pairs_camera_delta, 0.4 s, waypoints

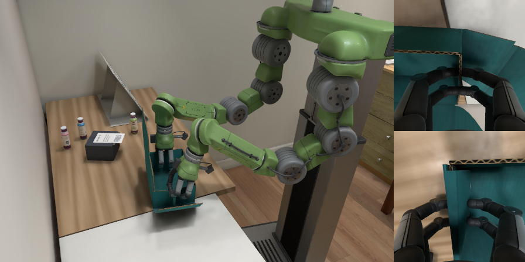R -130 130 1266, -7 87 48, 24 48 -84, 20, tips 19 -15 128, 18 20 127, -18 20 127, -18 -16 128. L -76 211 1071, -40 83 38, 25 50 -83, 0, tips 18 8 130, 18 -6 130, -18 -6 127, -18 5 127. Base. Camera 773, 2 -87 -50

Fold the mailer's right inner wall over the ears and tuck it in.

R: position x=-1 y=-1 z=+4 rotation rx=+0.7 ry=+0.3 rz=-0.4 grip=-15 thumb thumb_x=+0 thumb_y=+11 thumb_z=-6 index index_x=+0 index_y=-21 index_z=-9 middle middle_x=+0 middle_y=-21 middle_z=-10 ring ring_x=+0 ring_y=+18 ring_z=-10 | L: position x=+0 y=+14 z=+7 rotation rx=-0.1 ry=+0.6 rz=-0.9 thumb thumb_x=+0 thumb_y=-12 thumb_z=-8 index index_x=+0 index_y=+19 index_z=-13 middle middle_x=+0 middle_y=+17 middle_z=-11 ring ring_x=+0 ring_y=-17 ring_z=-11 | base forward=+0 left=+0 turn_left=+0.0
